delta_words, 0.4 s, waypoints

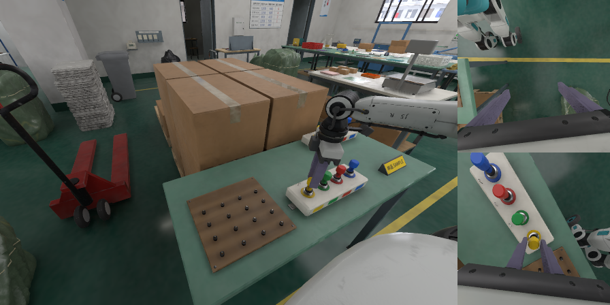R 283 425 425, 0 100 0, -24 0 -97, 34. L -479 246 0, 0 100 0, -82 0 -58, 128. Base. Camera 527, 0 59 81, 100 0 0

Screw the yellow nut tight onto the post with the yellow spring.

R left 1 near 1 ccw 51 L right 0 B500500500
